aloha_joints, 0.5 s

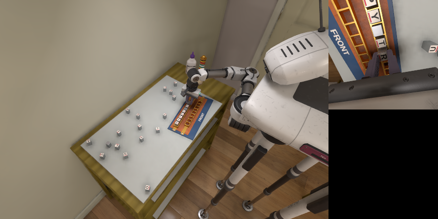R joints 79 89 -80 133 96 -97 -46, 579 -77 66, 0 1 -100, 98 18 0, 19. Torso joints 688. Base. Camera 191 680 967, 40 -51 -76, -78 -63 1
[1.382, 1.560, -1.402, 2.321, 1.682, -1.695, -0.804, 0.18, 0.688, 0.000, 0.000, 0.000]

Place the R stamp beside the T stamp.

[1.382, 1.541, -1.442, 2.327, 1.638, -1.682, -0.803, 0.00, 0.689, 0.000, 0.000, 0.000]
